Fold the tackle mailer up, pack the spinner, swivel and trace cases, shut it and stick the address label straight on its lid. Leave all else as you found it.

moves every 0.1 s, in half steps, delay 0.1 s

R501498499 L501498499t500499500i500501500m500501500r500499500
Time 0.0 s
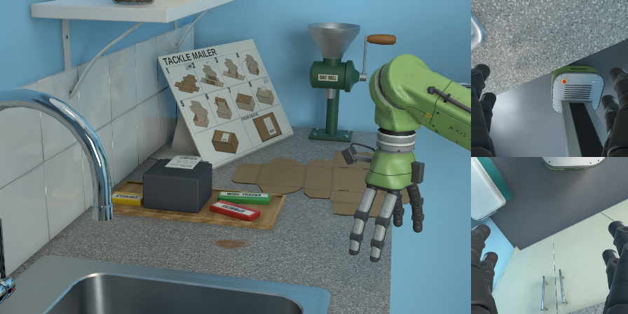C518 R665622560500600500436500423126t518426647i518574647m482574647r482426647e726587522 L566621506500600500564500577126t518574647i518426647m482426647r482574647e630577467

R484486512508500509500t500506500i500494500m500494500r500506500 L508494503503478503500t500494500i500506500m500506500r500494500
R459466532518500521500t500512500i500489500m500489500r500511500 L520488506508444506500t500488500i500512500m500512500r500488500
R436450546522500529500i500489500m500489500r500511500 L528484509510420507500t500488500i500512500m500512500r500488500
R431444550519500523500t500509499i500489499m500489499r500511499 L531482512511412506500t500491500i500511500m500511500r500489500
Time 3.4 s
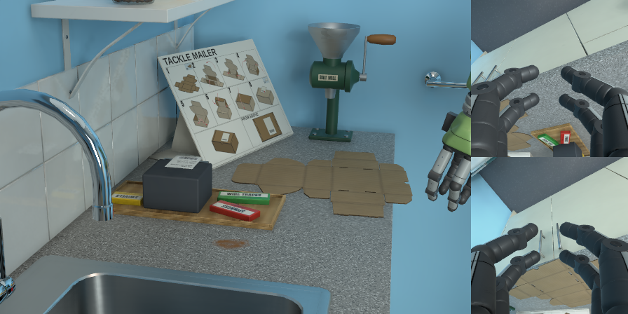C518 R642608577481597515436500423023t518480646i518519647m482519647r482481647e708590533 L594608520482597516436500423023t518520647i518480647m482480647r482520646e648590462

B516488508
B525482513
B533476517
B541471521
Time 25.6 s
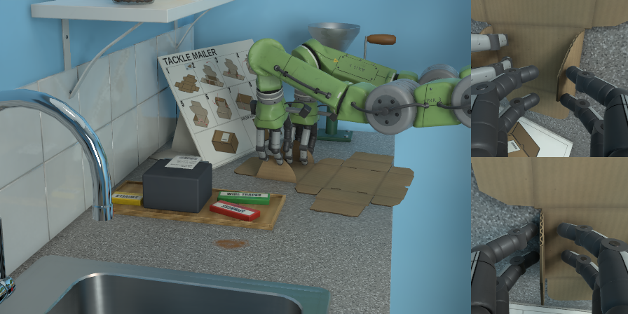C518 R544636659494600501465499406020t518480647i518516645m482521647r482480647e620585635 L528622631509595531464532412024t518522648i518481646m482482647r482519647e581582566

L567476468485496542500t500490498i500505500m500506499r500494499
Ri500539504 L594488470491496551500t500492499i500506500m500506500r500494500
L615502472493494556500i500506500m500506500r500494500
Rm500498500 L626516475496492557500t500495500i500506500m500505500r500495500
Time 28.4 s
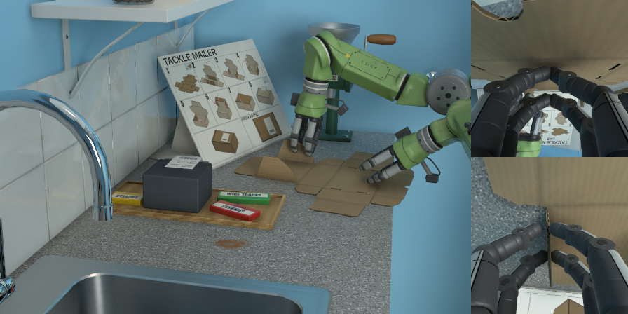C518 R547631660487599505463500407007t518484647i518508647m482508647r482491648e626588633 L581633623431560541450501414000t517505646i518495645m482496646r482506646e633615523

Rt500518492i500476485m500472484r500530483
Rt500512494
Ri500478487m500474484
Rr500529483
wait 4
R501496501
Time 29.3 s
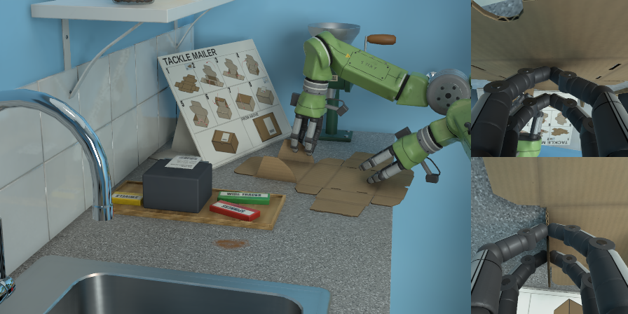C518 R547631660487599505463500407000t518492644i518505645m482505646r482492647e626588633 L581633623431560541450501414000t517505646i518495645m482496646r482506646e633615523

R504486499500500500500
R510472496
R520456492501500501500t500510495
R533442488503500506500i500481489
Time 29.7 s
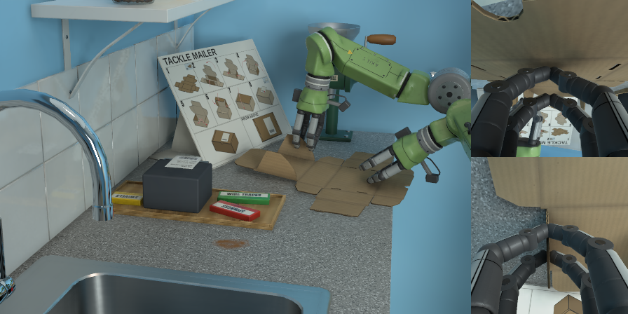C518 R548627659486599506462500407000t519494643i518502644m482505646r482492647e626587633 L581633623431560541450501414000t517505646i518495645m482496646r482506646e633615523

R548434481504500510500
R564436474505500511500
R560452475504500510500
R534476486t500510495
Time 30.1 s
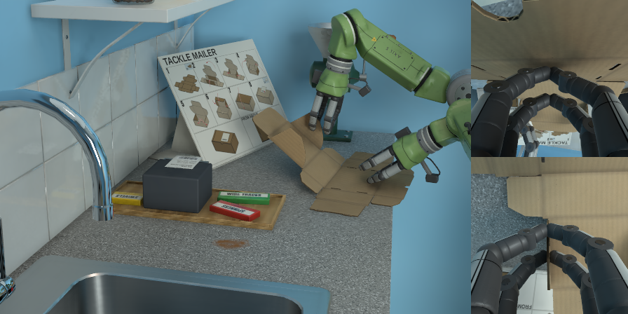C518 R558615655479597509462500407000t519492643i518503644m482505646r482492647e636587629 L581633623431560541450501414000t517505646i518495645m482496646r482506646e633615523

hold
hold
R497500500500500500500t500506497i500487492m500480489r500524488 L499500501500500500500
R500500500t500499500i500496498m500489495r500514494
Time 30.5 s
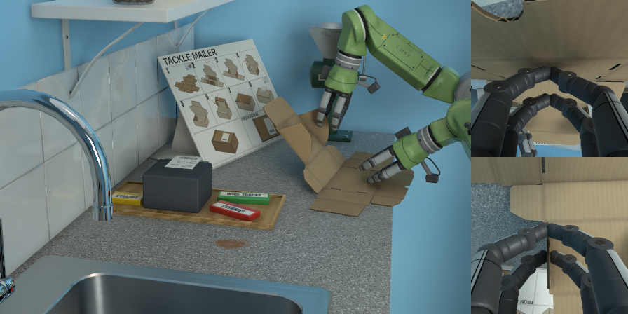C518 R560613654477597509462500407000t519492644i518503644m482505646r482492647e640587628 L581633623431560541450501414000t518505646i518495645m482496646r482506646e633615523

Rt500494502i500503501m500495498r500508497
L500504497
hold
Rt500501499i500499499m500491496r500511495
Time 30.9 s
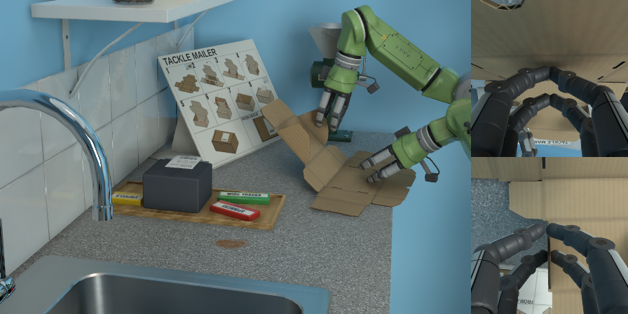C518 R561613654477597509462500407001t519487645i518505645m482506647r482492648e640588628 L581633623431560541450501414000t518504646i518495646m482496646r482506646e633615524

R507496496t500508497i500489494m500482491r500520490 L500508497
R520488492501500501500t500515493i500480488m500473484r500529483 L500518494496498499500
R540482486501498504500i500481489m500473484r500529483 L499526493494498497500
R564484477504498507500t500507497i500489495m500479489r500522488
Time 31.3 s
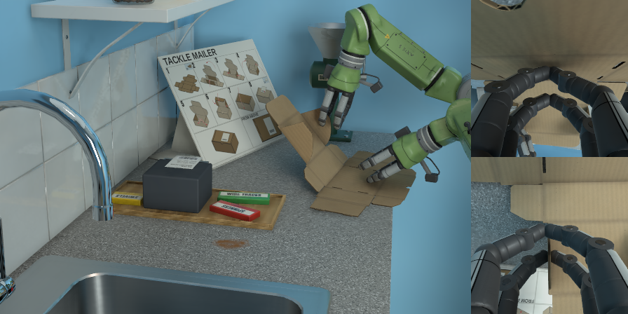C518 R563612653476597510462500407000t519490644i518501643m482506647r482493647e642587627 L581633623431560540450501413000t518504646i518495646m482496646r482506646e633615524

R583488467504500510500t500499500i500499500m500489495r500512494 L497526491
R590498463505502511500t500496501i500505502m500494497r500507497
R590516463510502516500t500496501
R583536464517502523500m500493497r500508497e638554461 Le501500496
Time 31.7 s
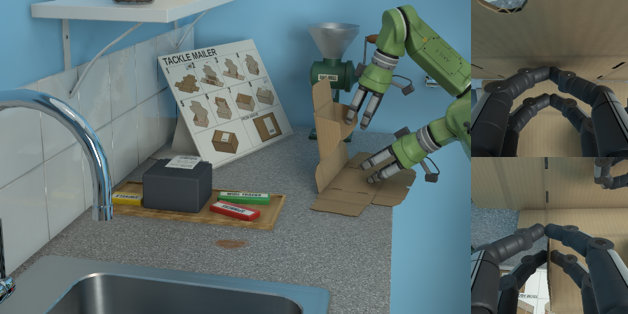C518 R580610647468594513462500407000t519488645i518503644m482507647r482492648e658592622 L581633623431560540450501413000t518504646i518494646m482496646r482506646e633615524

R577550467519502531500t500504498i500495497m500486493r500515493
R568560470521504539500t500512495i500484492m500477488r500524487
R557562475521504541500t500515493i500480488m500472484r500529483
R538556482518502536500t500511496i500485492m500474486r500526485
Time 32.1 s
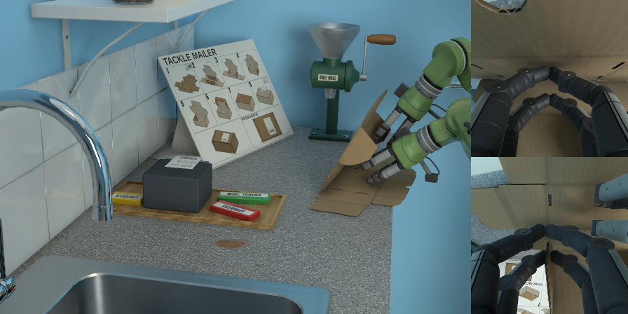C518 R595620641448581527460504409000t519490644i518501643m482506647r482493647e690604615 L581633623431560540450501413000t518504646i518494646m482496646r482506646e633615524

R523542486512502527500t500503499i500495498m500484492r500517492
R509524492t500496501i500505502m500494497r500507497
R500508497501500504500t500496501i500505502
hold
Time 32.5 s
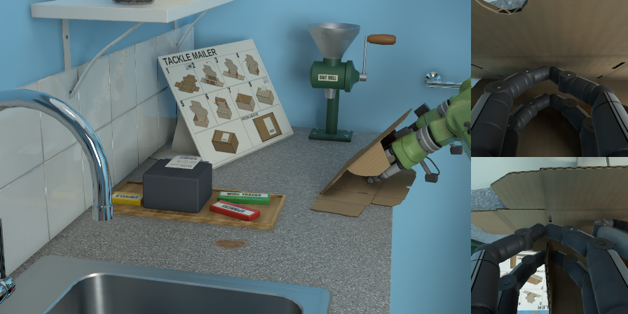C518 R599627639436569533458505409000t519487644i518504644m482507647r482493648e713604617 L581633623431560540450501413000t518504646i518494646m482496646r482506646e633615524

Rt500504499i500495498m500485494r500514493
Rt500511495i500485492m500476488r500524487
Rt500515493i500480488m500472484r500528483
Rt500511495i500485491m500474485r500526485
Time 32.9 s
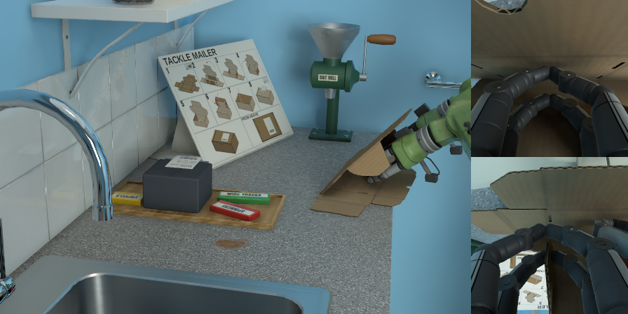C518 R599627639436569533458505409000t519490644i518501643m482506647r482493647e713604617 L581633623431560540450501413000t518504646i518494646m482496646r482506646e633615524

Rt500503499i500495498m500484492r500517492
Rt500496502i500505503m500494498r500507497
Rt500495501
hold
Rt500504498i500495497m500486493r500515493
